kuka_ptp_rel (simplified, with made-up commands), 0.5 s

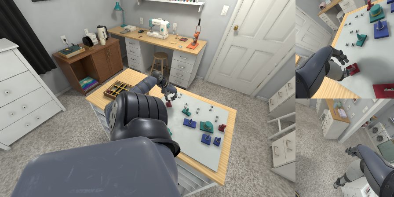R joints 103 39 -74 116 -107 98 -106, 496 -113 1293, 0 0 -100, 100 0 0, 96, tips 15 -12 123, 21 106 124, 4 106 125, -13 107 122, -28 104 102. L joints -25 39 47 91 67 -67 -38, 328 616 934, 0 0 -100, -100 1 0, 20, tips 15 -29 124, 24 -65 125, 6 -65 125, -10 -41 65, -21 -39 60. Torso joints 828. Base. Head 79 46. Camera 65 79 1540, 13 68 -72, 98 -19 0

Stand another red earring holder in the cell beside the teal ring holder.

L: PTP_REL {A1 0.57, A2 -0.99, A3 -1.27, A4 -1.69, A5 -0.31, A6 1.67, A7 -1.72}
L: GRIP(20.7)
